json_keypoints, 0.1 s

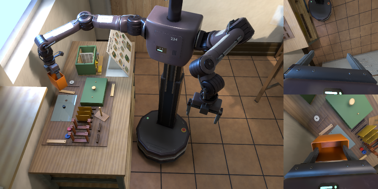R 366 -694 1111, 0 0 -100, 36 93 0, 82. L 544 285 1406, 0 0 -100, 0 100 0, 110. Base. Camera 1178 264 2266, -59 -24 -77, -37 93 -1
{"right": {"points": [365.8, -694.9, 1231.4, 347.3, -741.7, 1111.2, 383.9, -647.0, 1111.6]}, "left": {"points": [544.0, 285.0, 1525.7, 543.8, 350.2, 1405.8, 543.8, 220.2, 1405.6]}, "base": [0.0, 0.0, 0.000]}

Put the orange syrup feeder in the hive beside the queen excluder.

{"right": {"points": [365.9, -694.9, 1231.7, 346.8, -743.2, 1111.5, 384.5, -645.5, 1111.9]}, "left": {"points": [544.3, 285.0, 1525.8, 543.9, 350.2, 1405.9, 543.9, 220.2, 1405.7]}, "base": [-9.0, -3.8, 0.000]}
